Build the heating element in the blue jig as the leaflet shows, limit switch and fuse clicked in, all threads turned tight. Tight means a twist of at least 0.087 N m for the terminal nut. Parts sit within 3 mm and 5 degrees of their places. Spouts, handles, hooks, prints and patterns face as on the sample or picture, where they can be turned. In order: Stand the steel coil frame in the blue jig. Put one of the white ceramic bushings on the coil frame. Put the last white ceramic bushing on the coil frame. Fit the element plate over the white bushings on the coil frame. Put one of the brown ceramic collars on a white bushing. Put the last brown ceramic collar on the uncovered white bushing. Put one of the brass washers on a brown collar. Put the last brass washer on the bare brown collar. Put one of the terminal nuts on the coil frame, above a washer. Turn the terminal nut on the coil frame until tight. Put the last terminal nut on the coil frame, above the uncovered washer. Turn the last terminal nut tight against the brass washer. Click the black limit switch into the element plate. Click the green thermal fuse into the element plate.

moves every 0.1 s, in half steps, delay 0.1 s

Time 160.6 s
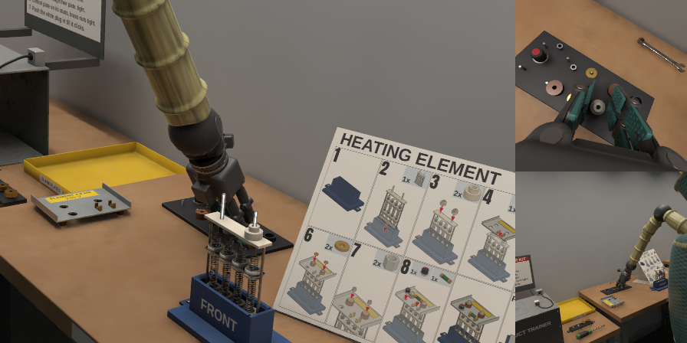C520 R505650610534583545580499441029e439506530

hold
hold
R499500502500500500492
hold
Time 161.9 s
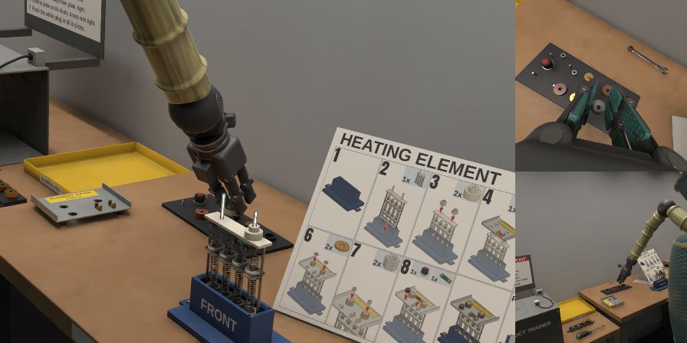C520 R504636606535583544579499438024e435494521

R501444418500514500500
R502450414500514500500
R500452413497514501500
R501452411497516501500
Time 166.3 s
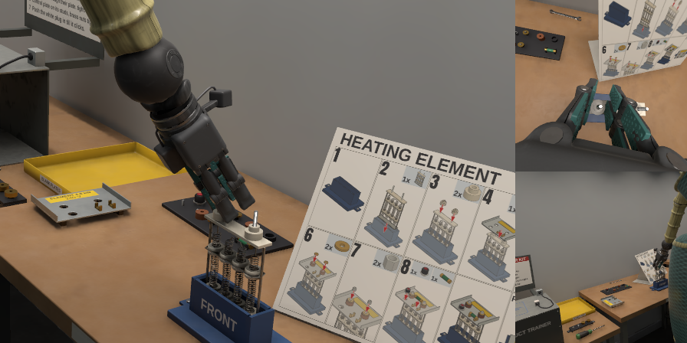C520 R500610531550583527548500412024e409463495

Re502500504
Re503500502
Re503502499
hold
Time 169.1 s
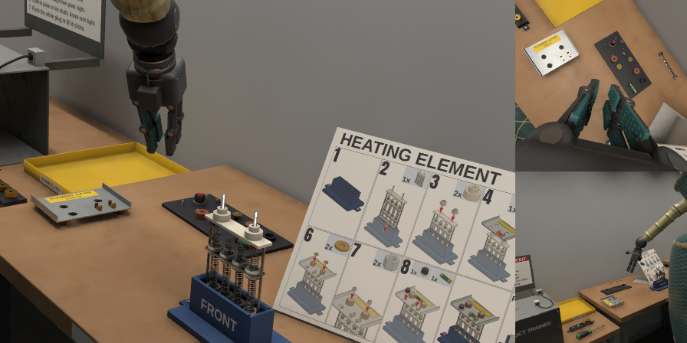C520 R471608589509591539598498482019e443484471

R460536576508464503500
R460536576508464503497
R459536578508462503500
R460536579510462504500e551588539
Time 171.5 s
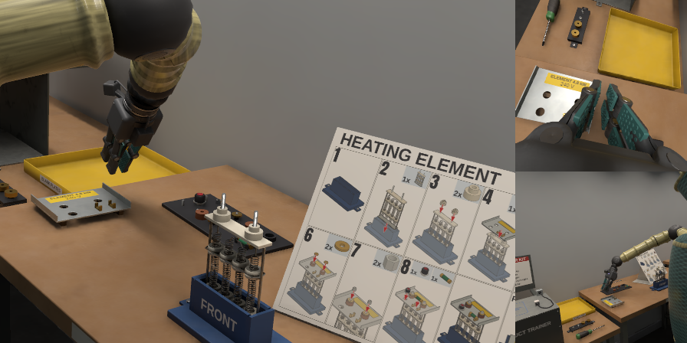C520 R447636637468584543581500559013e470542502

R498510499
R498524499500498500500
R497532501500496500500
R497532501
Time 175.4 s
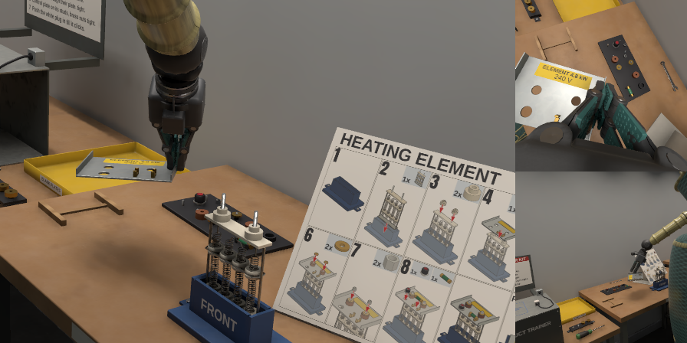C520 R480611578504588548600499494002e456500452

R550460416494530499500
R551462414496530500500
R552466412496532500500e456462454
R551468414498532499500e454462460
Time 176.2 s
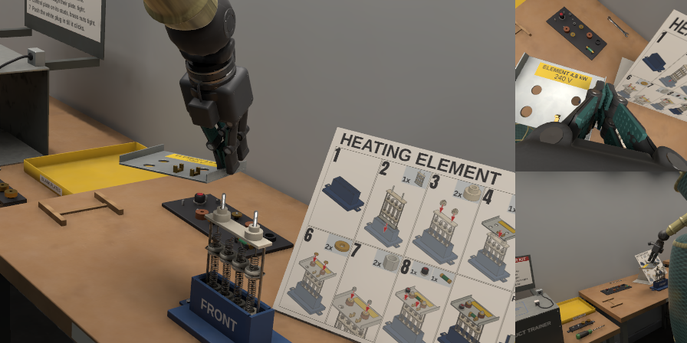C520 R503597537527588540585498447002e434483428

R553480411504530498500
R554484409505530496500e464478475
R551488414505528496500
R542492425504526498500
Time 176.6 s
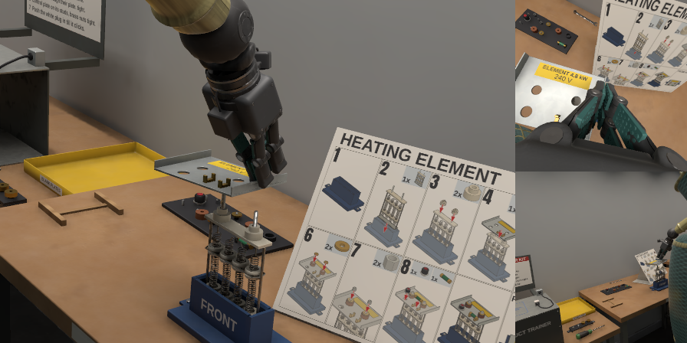C520 R514593518537585537572499430002e427480420

R528506451501518498500
R513516480
R504514498500502500500
hold
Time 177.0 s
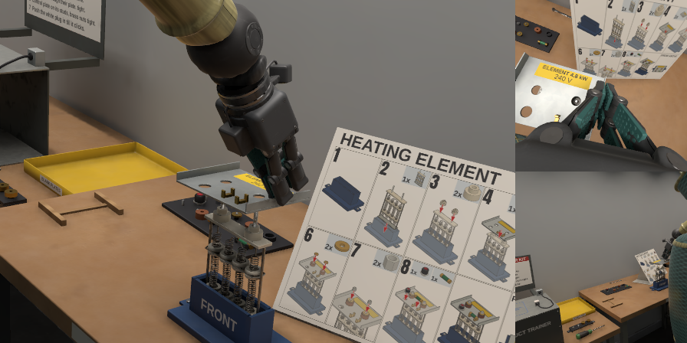C520 R518596511540585534566499425002e426479421

R498498499
hold
R499500502
R501506503503498502500
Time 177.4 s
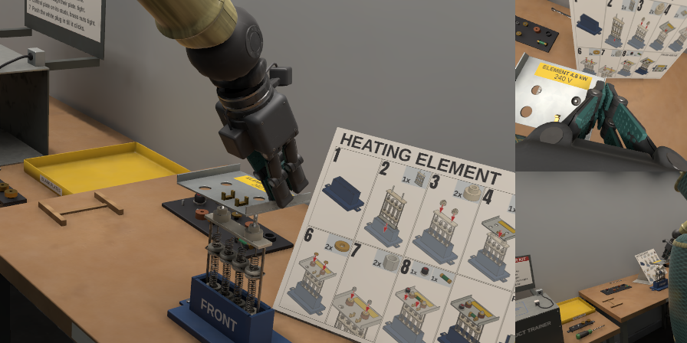C520 R518596511540585534566499425002e426479421

R500514500508498503500
R501518498
R500518500
R498516503
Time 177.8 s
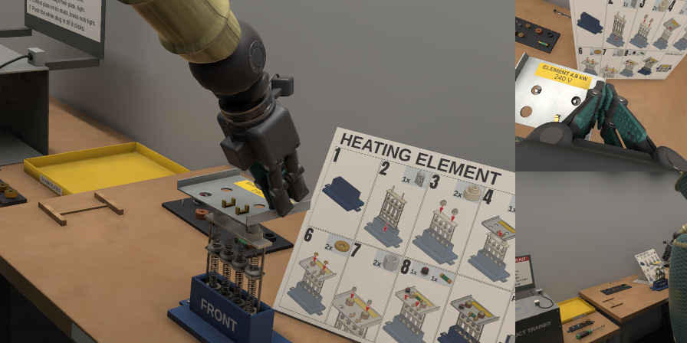C520 R518600511539584537566502425002e429482418

R496516502
R497518501502500501500
R498520499
R498512499
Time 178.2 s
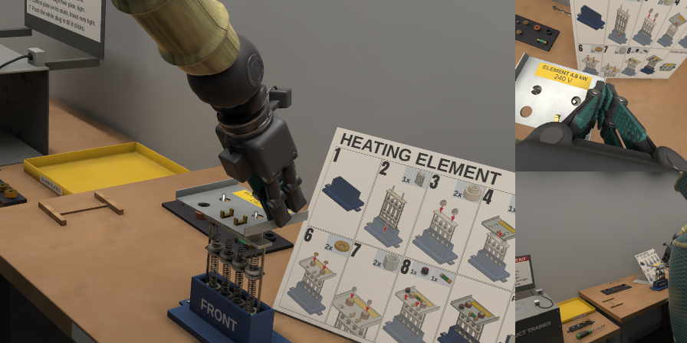C520 R518604511539584538566503425002e430482421

hold
hold
R499498502
hold
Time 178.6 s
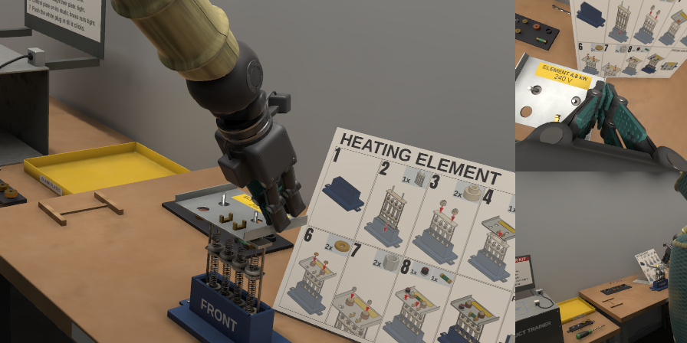C520 R518605511539584538566503425002e431482421

hold
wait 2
R499498502
hold
hold
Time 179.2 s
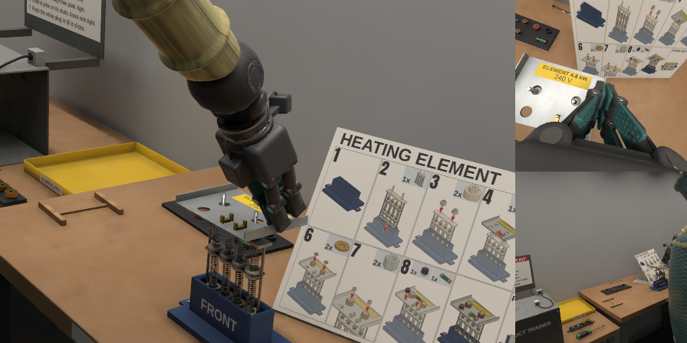C520 R518605511539584538566503425002e431482421

hold
R494500501
R493502500501502503500
R494502501
R497502501
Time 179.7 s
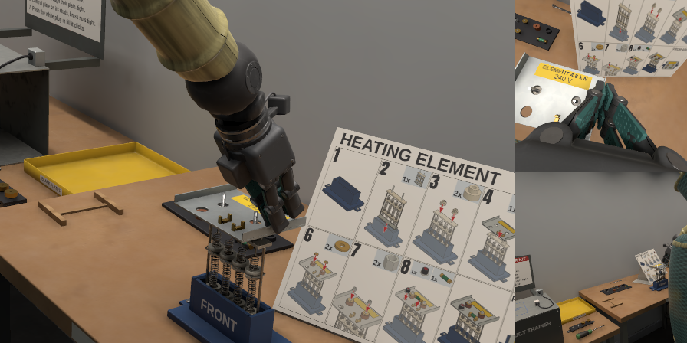C520 R517605511539584537566503425002e431482422

R500502500500500500500
R501502498
R497500501
R495500504
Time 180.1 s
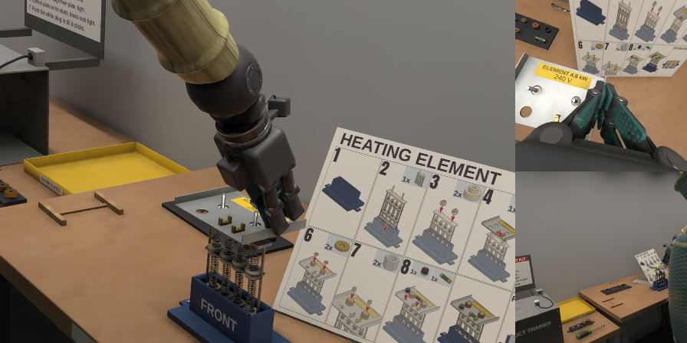C520 R517606511539584537566503425002e431482422

R499502502
R501500498
R498500499
R495500504
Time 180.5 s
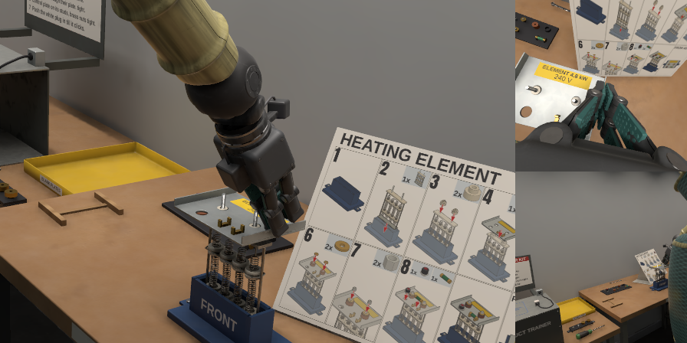C520 R517606511539584537566503425002e431482423

R497502505
R499502502
R500502500
R500502500
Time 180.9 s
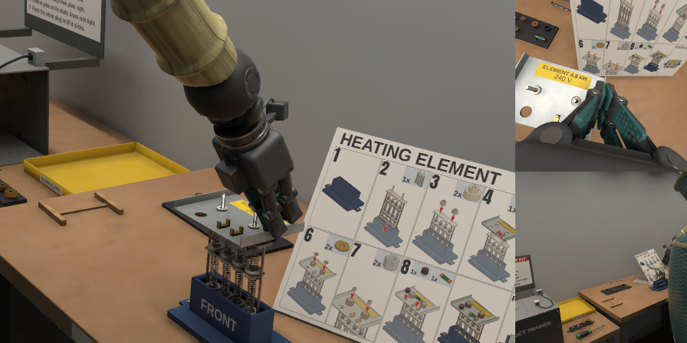C520 R517607511539584537566503425002e431482424

hold
hold
hold
R498498499
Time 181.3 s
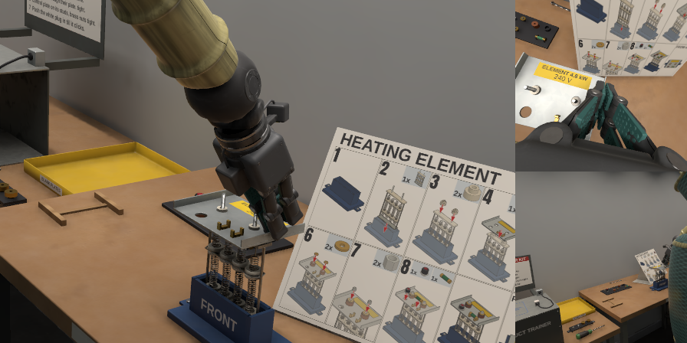C520 R517608511539584537566503425002e432482424

hold
R498498499
hold
hold
R497498501500500500510
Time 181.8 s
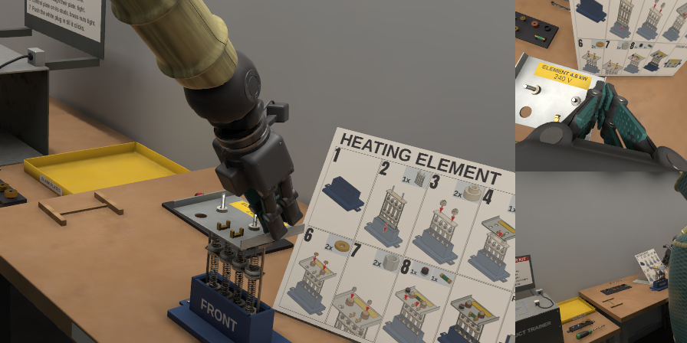C520 R517608511539584537566503425002e431482424

R499494502500500500505
R499478502e490498489
R500464504
R498454522500496500500
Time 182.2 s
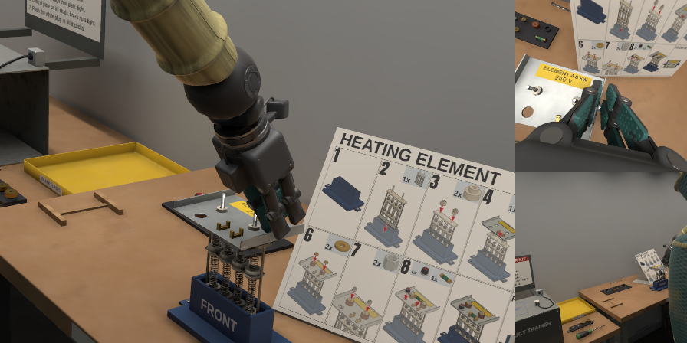C520 R517606511539584537566503425011e430481423

R497454547500492500504
R497480578500488500500
R497508599498484499507e542512557
R495524610498482499500e549518568
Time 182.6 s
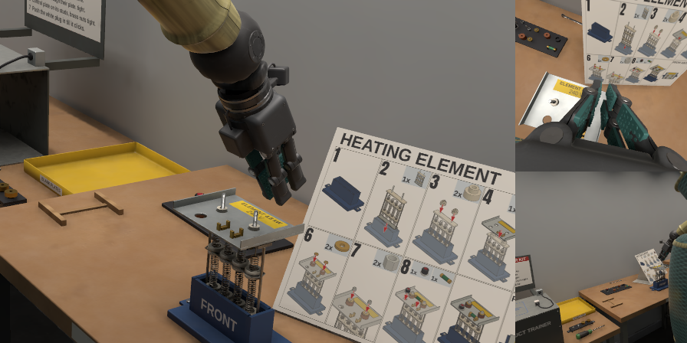C520 R517597521537584539570503428011e431483423

R494524609500480500510e550524567
R492524608500480500500e551528567
R495526607500482500500e549532566
R495532607500482500500e549538566
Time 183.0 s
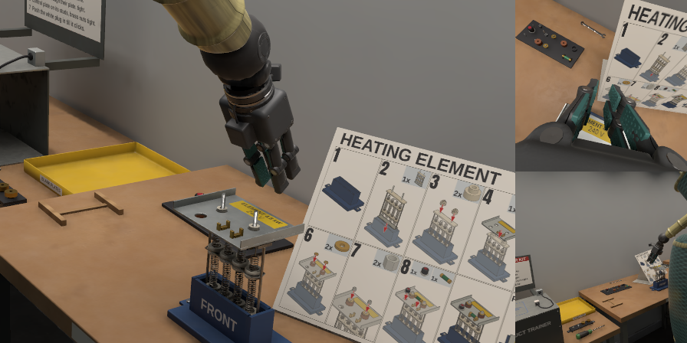C520 R516603547531585543580502440021e445489441

R495534607501482498504e548540567
R494538605504482498500e545544568
R493542602504480498500e545550568
R495546600501480498500
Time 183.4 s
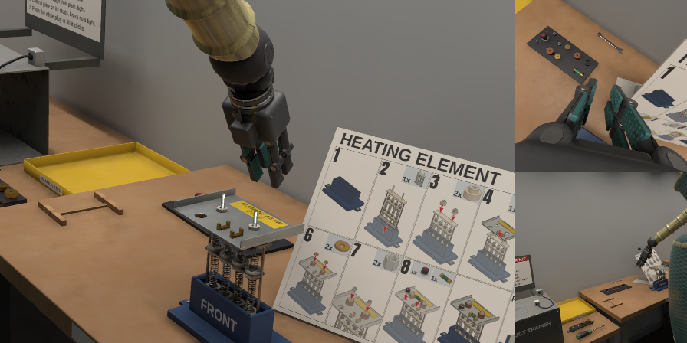C520 R515611570525585547587501451025e455498457

R496548601501482498503
R494550600504482498500
R494550600504482498500
R497550597504482498500
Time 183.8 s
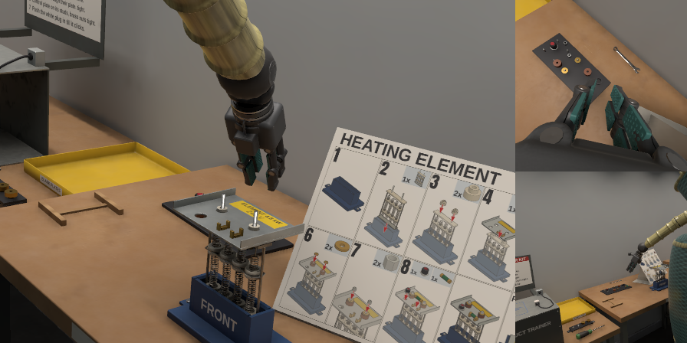C520 R514621592519584550593500464028e464512471

R495552596502482497500e528570569
R495554584502486497500e522564568
R496554568503488499503e520562552
R497548538503492499500e514546534
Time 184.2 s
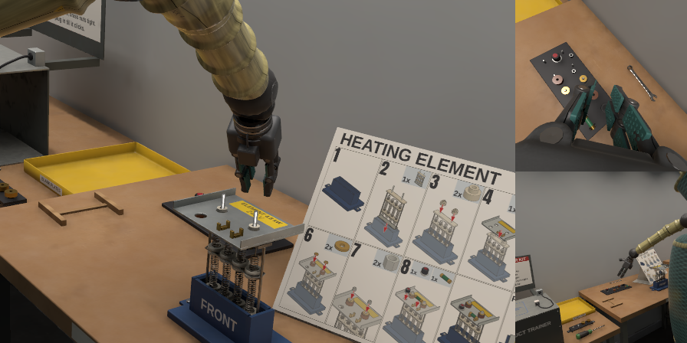C520 R513631609514584553597499475028e468523482

R499540516e507528519
R500522504
hold
hold
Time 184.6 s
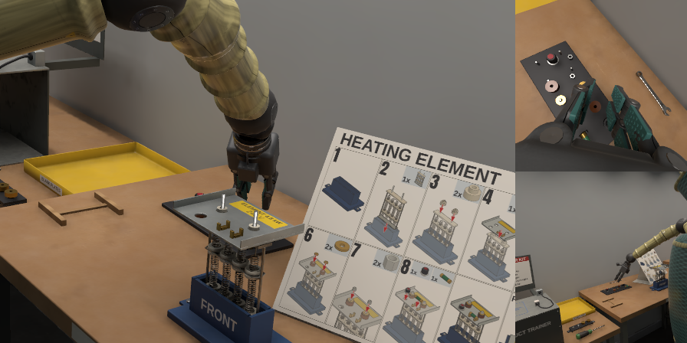C520 R513639615513583554598500478031e470531487

hold
R498514499
R498526499
R498534499
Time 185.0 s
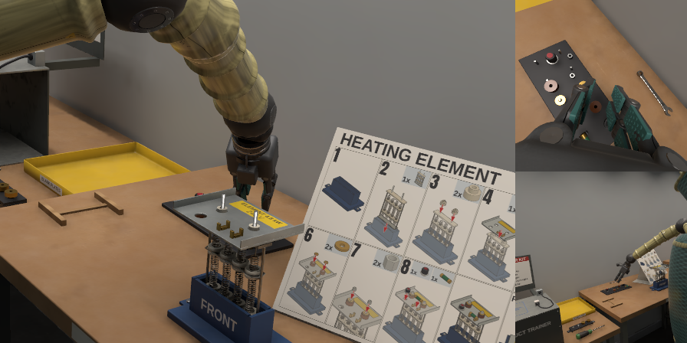C520 R513642615513583554598499478031e471532488

R499534502
R499528502
R498522499
R498516499
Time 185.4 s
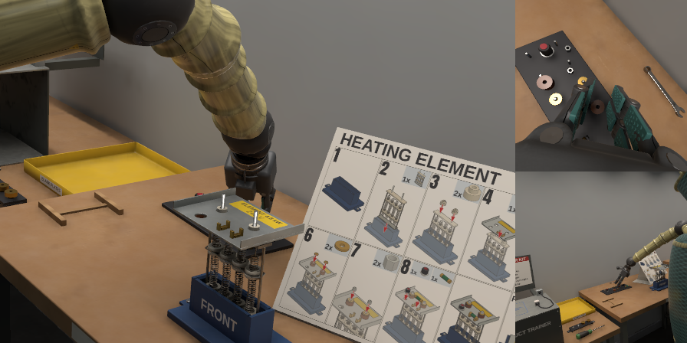C520 R513648615513583554598499478031e471536489

R500512500
hold
hold
R499498502500500500486
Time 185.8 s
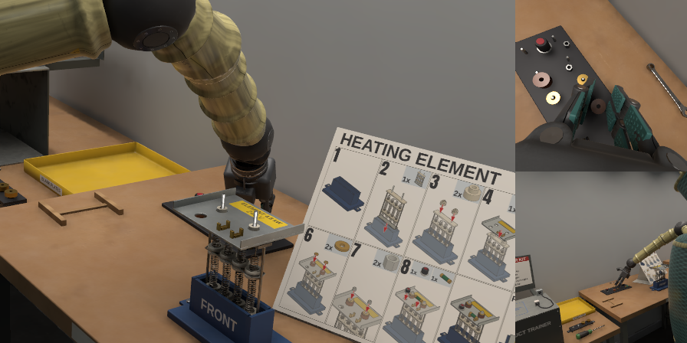C520 R513650615513583554598499478031e472536490

hold
R500500500
hold
hold
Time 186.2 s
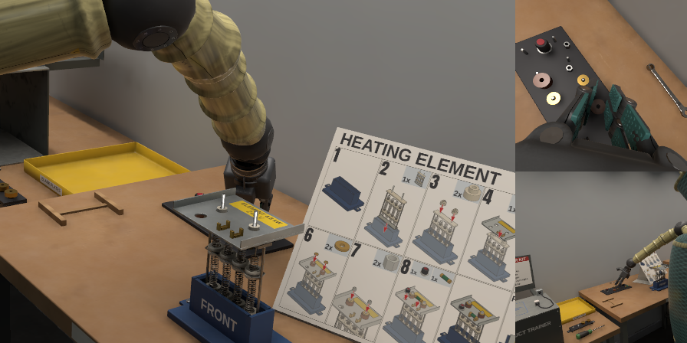C520 R513650615513583554598500478023e472537490

R500500500500500500493
R500500500500500500504
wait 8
R499486502
R500468500
R500444493
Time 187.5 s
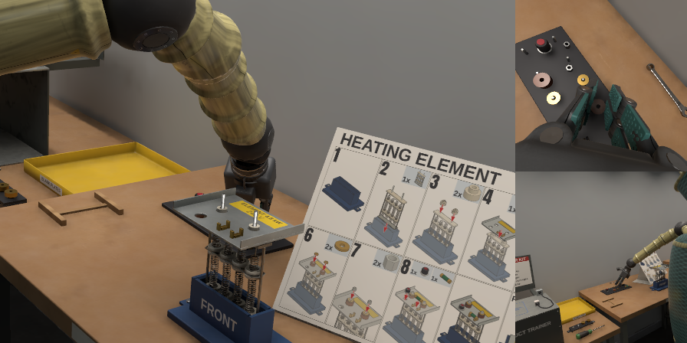C520 R513648615513583554598500478023e471535489

R500432481498502499500e486448477
R500428458498506499500
R498432438500510500500
R499436422499512502500
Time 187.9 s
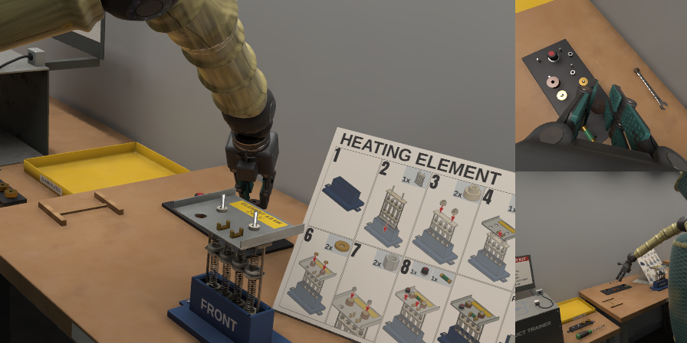C520 R513636610515583553597499476023e469525484

R500442416499514502500
R502444414499514502500
R500446413497514501500e463434437
R498446412497512501500e461436438
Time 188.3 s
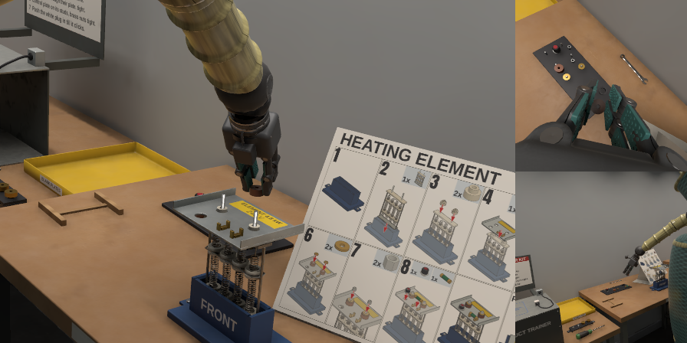C520 R513623592519583552594499466023e463511469

R499448410497514501500
R500450408499514502500
R501454407499514502500
R501458407500514500500
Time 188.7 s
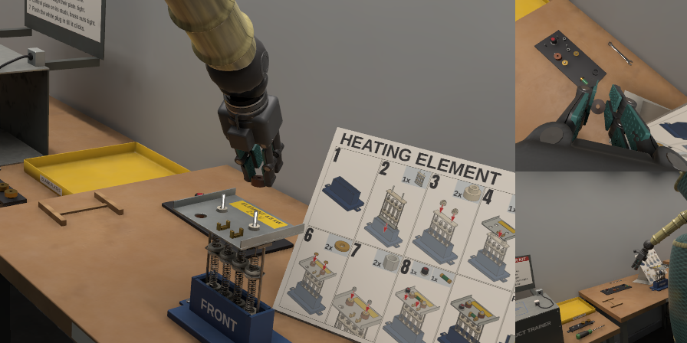C520 R513610570525583549590500455023e452496450

R500462406498514499500e454460434
R499464403497514501500e452464433
R500466401499514502500e453470431
R501468400500514500500e454474427
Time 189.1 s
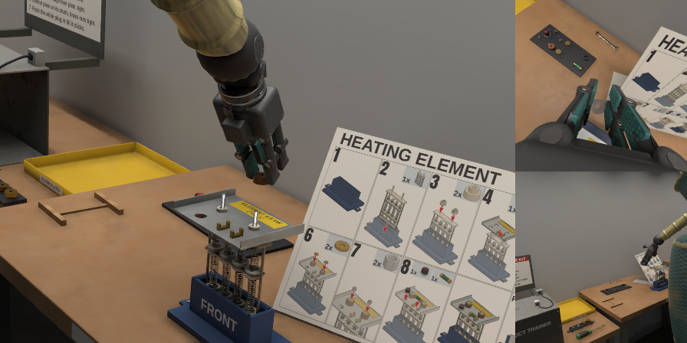C520 R513602549530583547584500446023e442488435

R500470401498514499500e453480428
R501474407498512499500e454484434
R502482417500512500500
R500500446
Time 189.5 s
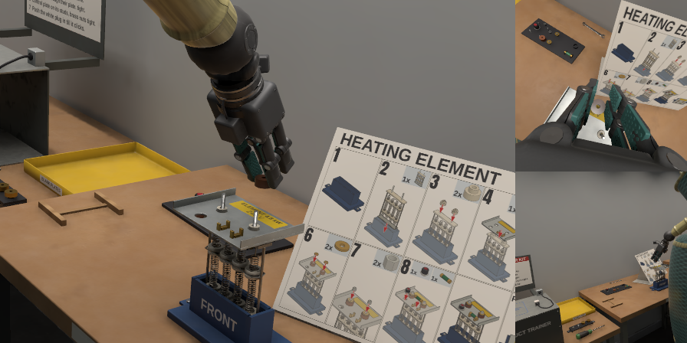C520 R513596528535583544579500439023e432484420

R500516477497504501500
R500516496497502501500
hold
hold
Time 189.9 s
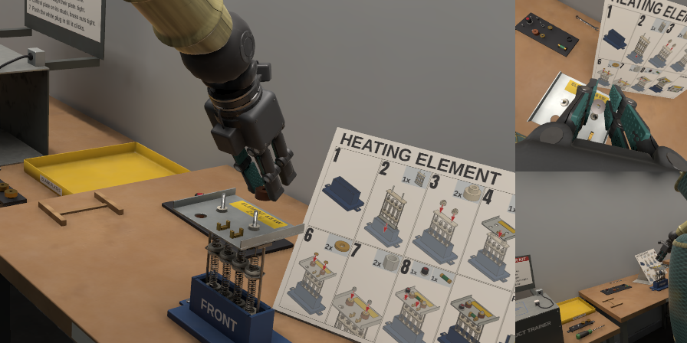C520 R513598523536583543577500436023e431484419

hold
R496502491
R490504482
R488504478
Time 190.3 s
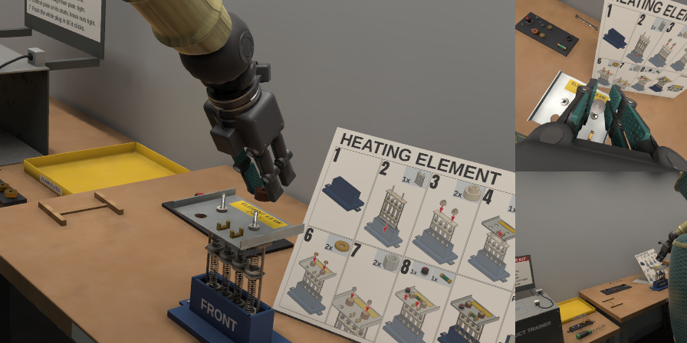C520 R512598522536583543577500436023e431484418

R492506483
R495508492
R498508499
R498508499
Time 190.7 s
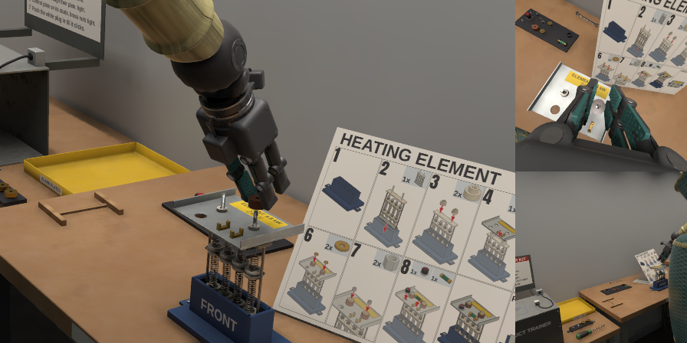C520 R511600519536583543577500436023e430484416

R498510499
R499514502
R499518502
R499522502
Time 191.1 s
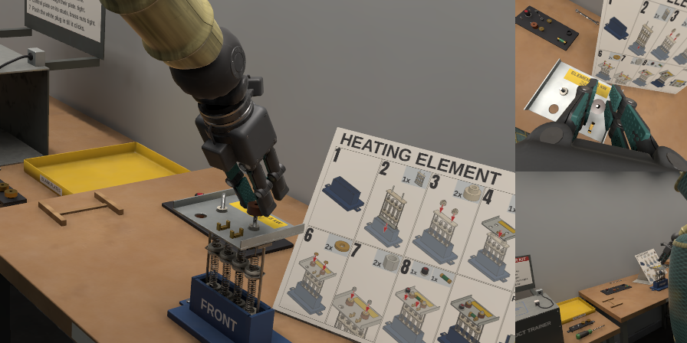C520 R510602518536583543577500436023e430484417

R500524500
R500522500
R499514502
R497510501
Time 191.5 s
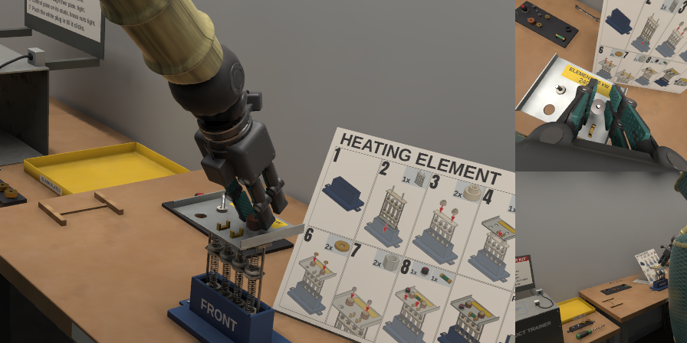C520 R511606518536583543577500436023e432484421

R499510502
hold
hold
R501506503
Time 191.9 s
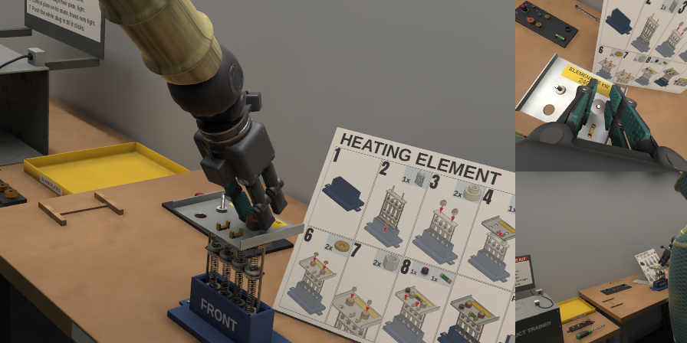C520 R510607518536583543577499436023e432484421

R502504504
R501504506
R497504505
R494504501
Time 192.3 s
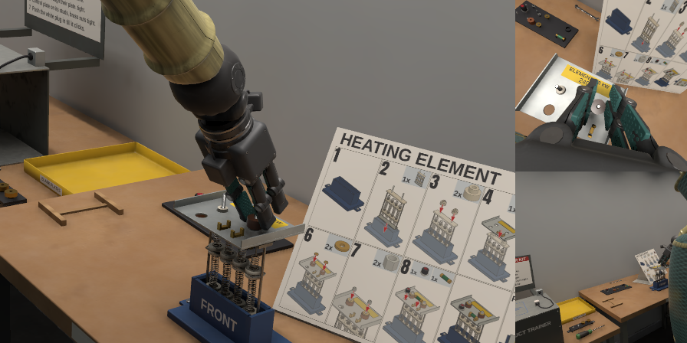C520 R511607519536583543577499436023e433484421

R494504499
R498498496
R500498496
R504498498
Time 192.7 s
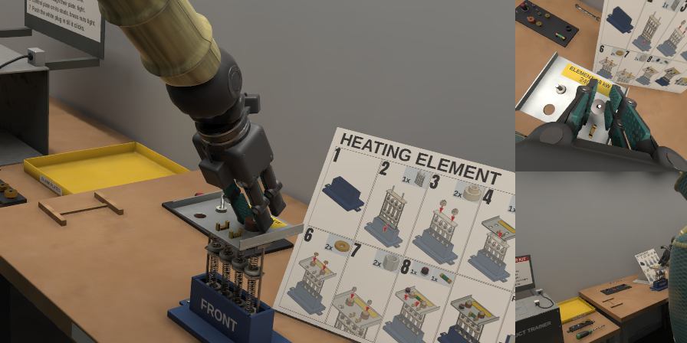C520 R510607518536583543577500436023e432484421

R506500501
R504500505
R501500506e500494512
R498502503e497492512
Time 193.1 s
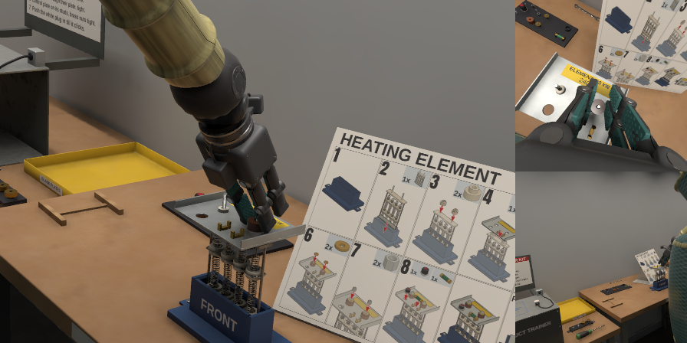C520 R511607519536583543577500436023e433484421

R494502501e499494506
R496502500e499498502
hold
hold
